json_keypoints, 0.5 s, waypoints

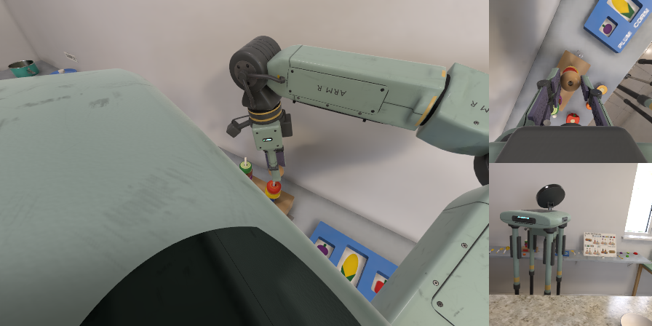R 468 328 174, 18 -14 -97, -64 -77 0, 35. Base. Camera 202 68 551, 40 59 -70, 83 -56 0
{"arm": {"points": [447.0, 344.7, 290.4, 485.7, 348.8, 173.6, 450.5, 306.3, 173.4]}, "base": [0.0, 0.0, 0.000]}

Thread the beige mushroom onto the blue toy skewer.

{"arm": {"points": [447.3, 345.0, 249.4, 474.9, 335.5, 132.5, 462.0, 320.0, 132.5]}}
